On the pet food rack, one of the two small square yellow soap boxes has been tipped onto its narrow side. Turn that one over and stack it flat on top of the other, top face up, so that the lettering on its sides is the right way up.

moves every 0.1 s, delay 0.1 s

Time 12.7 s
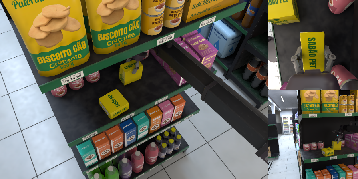C554 R497732451454586477450497587054e533690441

R498486490504500516500
R497487489508501516500
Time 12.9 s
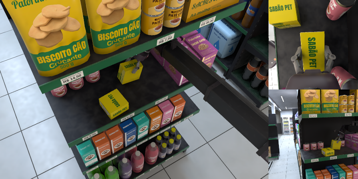C554 R497730449447582478451491586054e536690440

R497487487511501514500
R497487485512501513500
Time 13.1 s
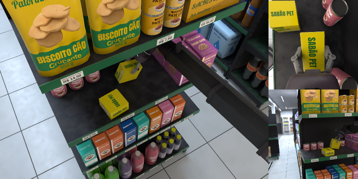C554 R496726446436575486454476585054e541690432

R497487483513501513500
R497487483513502512500
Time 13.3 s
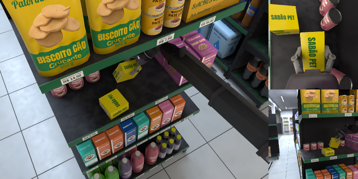C554 R495724443430571492456467584054e543689429

R497486482514502511500
R497484482514501511500
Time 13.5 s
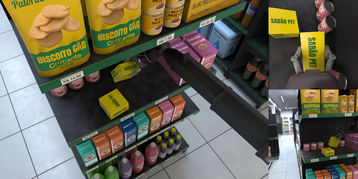C554 R494721438423564502462451579054e546690417

R496483481514501511500
R496482481515501511500
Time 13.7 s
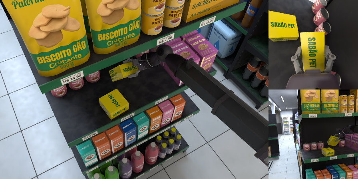C554 R493718436419558507466443575054e548690414

R497481480515502511500
R497480480515502510500
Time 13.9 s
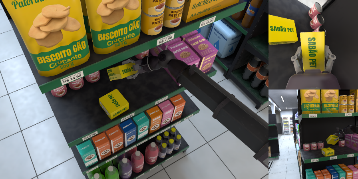C554 R492714431415550515472432568054e549690406

R497480480515502510500
R497479479515502510500
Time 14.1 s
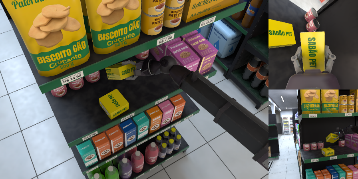C554 R492710427412542521478423560054e551690399

R498478479515502510500
R497478479515502509500
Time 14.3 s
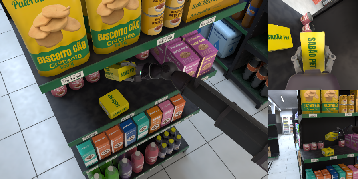C554 R491704421409530528487413548054e552690388

R497477478515503509500
R497477477516503509500
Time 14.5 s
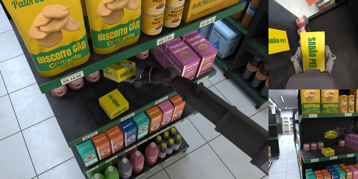C554 R490700416408520533493408538055e552690382

R498476476516503509500
R498476476516503509500
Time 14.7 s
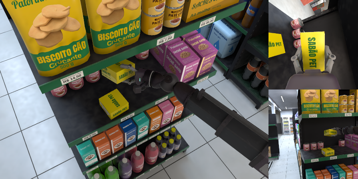C554 R489695411408510538500404527055e552690375

R497479477515504507500
R497482478513504505500
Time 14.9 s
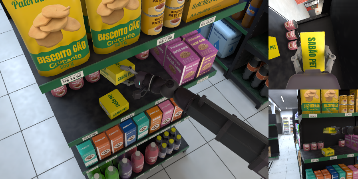C554 R489690406409501541506401516055e552690369

R498485480511503504500
R499487482510503503500
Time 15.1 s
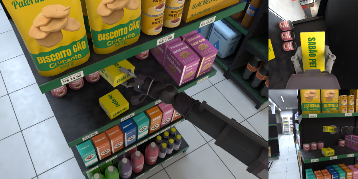C554 R488687401410495543509401507055e551690364

R498489484509503503500
R498491487507502502500
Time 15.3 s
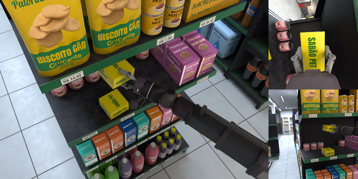C554 R488685398411490545511401501055e550690360

R499493490506501502500
R500494492505501501500
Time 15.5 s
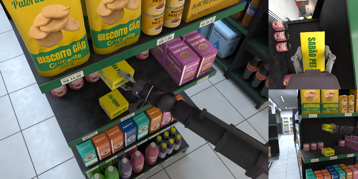C554 R487684396412488545512401497055e550690358

R500496495503501501500
hold
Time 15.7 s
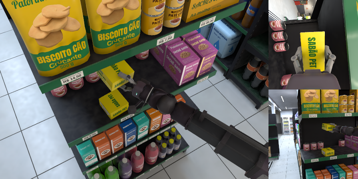C554 R487683394412486546513401494055e550690356

hold
hold
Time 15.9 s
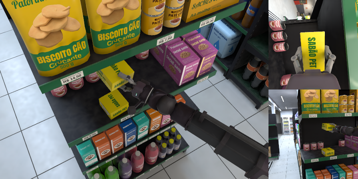C554 R487683394412486546513401494055e550690356

R501501500
R501504500e500505500
R500510501e500511501
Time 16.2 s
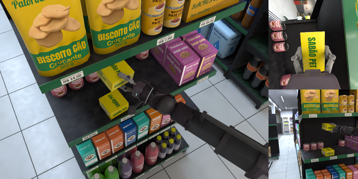C554 R487683394412486546513401494055e550690356

R500516501e500517501
R500521500e500520500
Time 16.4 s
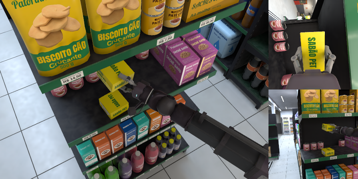C554 R487686394412486546513401494055e550694356

R500525500e501522500
R501528500e501522500
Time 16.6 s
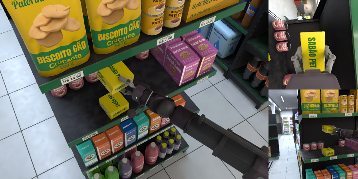C554 R487690394412486546513401494055e550697356

R501526500e501522500
R500524500e500521500
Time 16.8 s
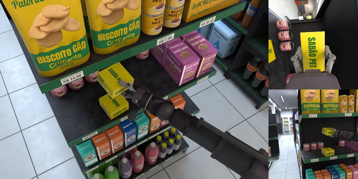C554 R488697394412488546511401495055e550704356

R500523500e500521500
R500524500e500521500
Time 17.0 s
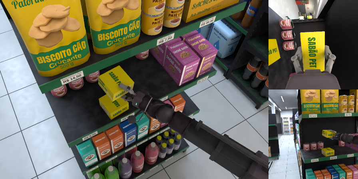C554 R487701394412488546511401495055e550707356

R501524500e500521500
R500524500e500521500
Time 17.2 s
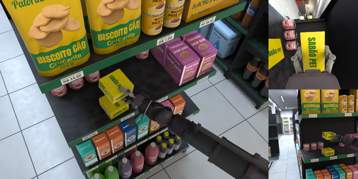C554 R487707394412488546511401495055e550714356

R500523500e500522500
R500524500e500521500
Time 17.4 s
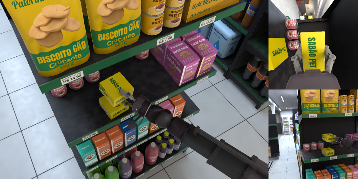C554 R487711394412488546511401495055e550717356

R501524500e500522500
R501524500e500522500
